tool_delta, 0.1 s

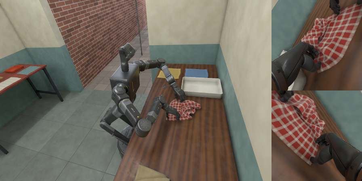R 190 969 892, -1 100 -9, 99 0 -11, 59, tips 15 10 124, 21 84 125, 4 84 125, -12 85 122, -27 86 109. L 298 971 1118, 9 100 2, -58 3 81, 26, tips 15 -29 122, 20 -70 125, 4 -71 124, -13 -69 122, -28 -71 109. Base. Camera 986, -8 58 81, 99 13 0

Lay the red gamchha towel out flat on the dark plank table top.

R500500500500500500499t500501500i500499500m500499500r500500500l500500500 L500502504499501499498t500501501i500502500m500502500r500502500l500504500 B500500500
